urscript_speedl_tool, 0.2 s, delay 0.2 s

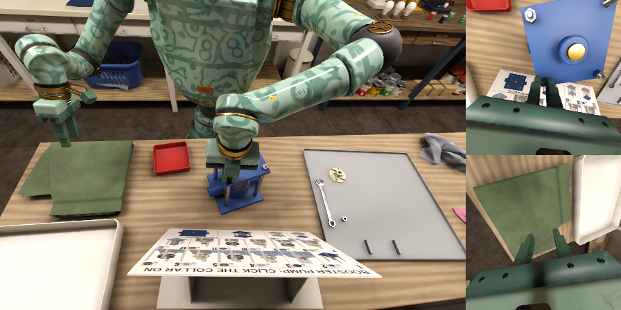R -413 489 387, -7 94 -33, 11 -33 -94, 38. L 29 471 274, 0 100 1, 100 0 -1, 12. Base. Camera 660, 6 81 59, 100 -8 0

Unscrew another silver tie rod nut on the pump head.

speedl(in_tool([0.000, 0.000, 0.000, 0.00, 0.00, 0.00]), a=5) # right
rq_move(167) # right
speedl(in_tool([0.002, -0.001, -0.001, -0.01, -0.01, -2.04]), a=5) # left
rq_move(255) # left
set_base([0.000, 0.000, 0.00])
